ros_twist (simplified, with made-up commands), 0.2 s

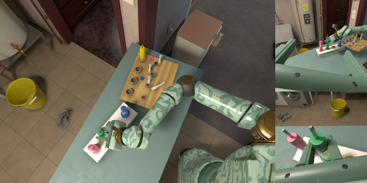R 683 -181 992, 82 -6 -58, -8 -100 -1, 27. L 428 233 1208, 60 -79 -7, -78 -57 -28, 110. Base. Camera 487 -94 1781, 7 -35 -93, -99 -11 -3

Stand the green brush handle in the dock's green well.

right_twist: {linear: {x: 0.002, y: -0.001, z: -0.025}, angular: {x: 0.00, y: 0.00, z: 0.00}}
right_gripper: {position: 0.017}
left_twist: {linear: {x: 0.000, y: 0.000, z: 0.000}, angular: {x: 0.00, y: 0.00, z: 0.00}}
left_gripper: {position: 0.110}
cmd_vel: {linear: {x: 0.000, y: 0.000}, angular: {z: 0.00}}
